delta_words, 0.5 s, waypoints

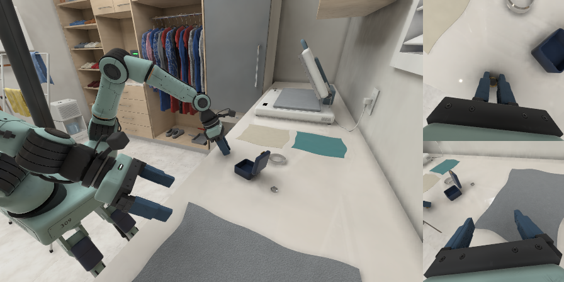R -105 283 306, 81 58 11, 13 0 -99, 88. L 52 390 682, 44 90 -6, -14 0 -99, 20. Camera 407, -1 45 89, 100 3 0

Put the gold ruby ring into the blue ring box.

R down 1 away 1 L right 10 up 40 near 30 cw 10 close 3
